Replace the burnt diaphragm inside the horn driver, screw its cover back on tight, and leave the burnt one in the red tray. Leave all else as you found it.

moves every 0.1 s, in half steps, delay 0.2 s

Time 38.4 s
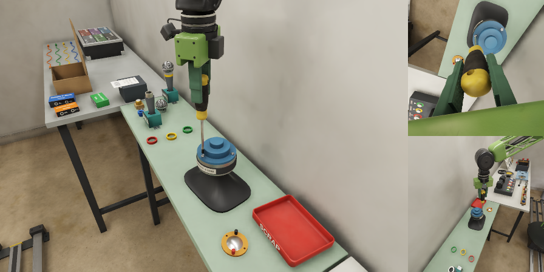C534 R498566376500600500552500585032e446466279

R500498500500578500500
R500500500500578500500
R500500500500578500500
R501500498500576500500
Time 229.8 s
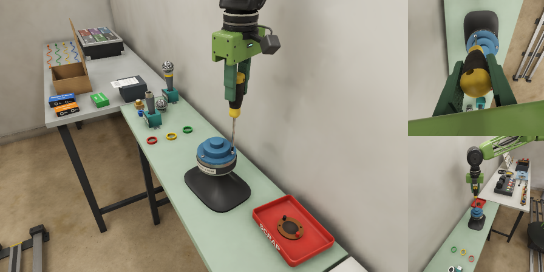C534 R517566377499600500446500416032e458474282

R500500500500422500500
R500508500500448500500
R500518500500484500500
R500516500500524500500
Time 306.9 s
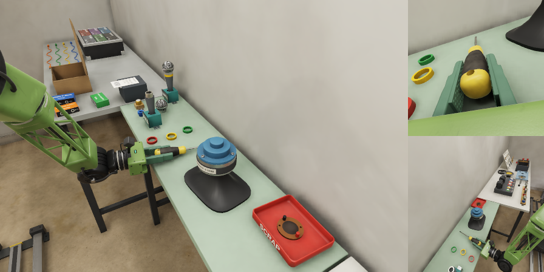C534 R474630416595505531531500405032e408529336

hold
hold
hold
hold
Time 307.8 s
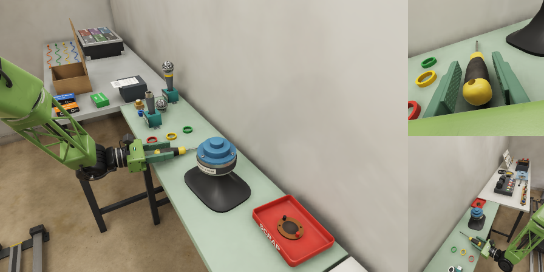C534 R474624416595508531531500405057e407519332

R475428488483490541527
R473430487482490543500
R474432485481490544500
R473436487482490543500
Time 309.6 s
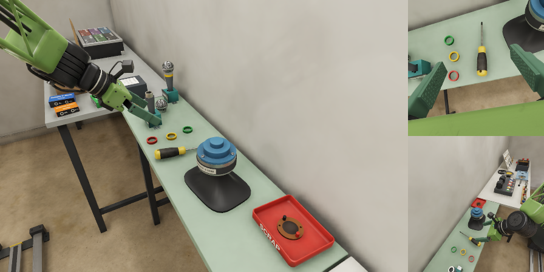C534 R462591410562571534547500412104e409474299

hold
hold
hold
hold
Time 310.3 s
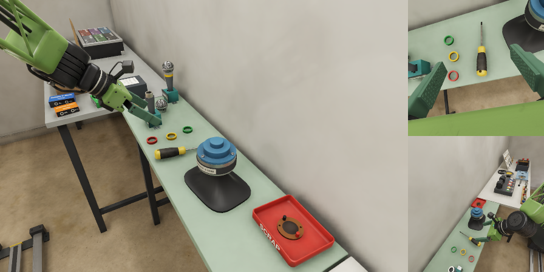C534 R462591410562571534547500412104e409474299

done
